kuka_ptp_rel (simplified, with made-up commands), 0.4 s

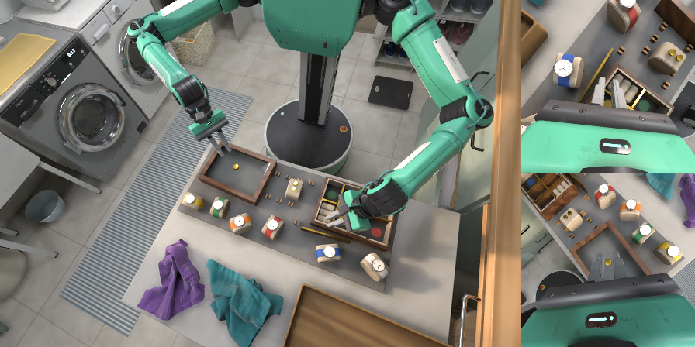R joints 79 47 -80 107 -98 57 2, 628 -111 197, 32 51 -80, 85 -53 0, 18. L joints 55 48 -55 84 -94 68 -37, 699 278 92, 26 -48 -84, -88 -47 0, 13. Torso joints 593. Camera 945 240 884, -36 -27 -89, -39 91 -12

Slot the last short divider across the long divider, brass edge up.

R: PTP_REL {A1 0.01, A2 0.02, A3 0.00, A4 0.06, A5 -0.03, A6 0.01, A7 0.05}
L: PTP_REL {A1 4.11, A2 -6.79, A3 -0.66, A4 -12.25, A5 5.39, A6 7.61, A7 -19.59}
